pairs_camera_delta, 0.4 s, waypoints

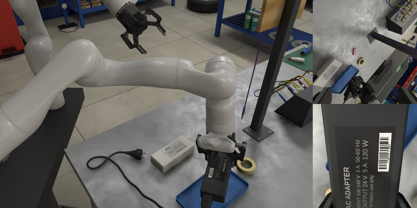R 192 164 812, 17 72 67, -93 -12 36, 64. L -11 -212 934, 68 71 15, 72 -62 -33, 85. Camera 730, 0 -79 -61

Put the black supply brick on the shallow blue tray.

R: position x=+22 y=+30 z=+13 rotation rx=-0.3 ry=+7.9 rz=+13.3 grip=-13 | L: position x=+0 y=+0 z=+0 rotation rx=+0.1 ry=+0.1 rz=+0.8 grip=+1
